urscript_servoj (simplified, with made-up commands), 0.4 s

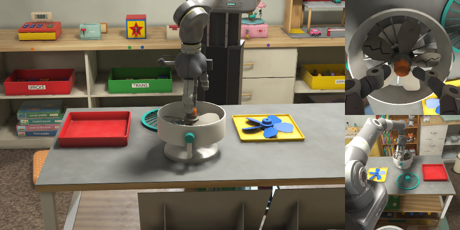R joints -21 82 -47 41 24 88 140, 796 77 166, -5 -1 -100, -100 -8 5, 39, tips 0 -34 175, 30 124 157, 0 29 177, -30 124 157. Torso joints 907. Base. Camera 2265 425 747, -89 -25 -38, -27 96 -1
servoj([-0.3667, 1.4227, -0.8221, 0.7154, 0.4118, 1.5306, 2.4506])
rq_move(189)
set_thumb([0.000, -0.034, 0.175])
set_index([0.030, 0.124, 0.157])
set_middle([0.000, 0.029, 0.177])
set_ring([-0.030, 0.124, 0.157])
set_torso([0.907])
set_base([0.000, 0.000, 0.0000])

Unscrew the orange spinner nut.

servoj([-0.3651, 1.4367, -0.8173, 0.7120, 0.4226, 1.5117, 2.4584])
rq_move(185)
set_thumb([0.000, -0.034, 0.176])
set_index([0.030, 0.124, 0.156])
set_middle([0.000, 0.031, 0.178])
set_ring([-0.030, 0.124, 0.156])
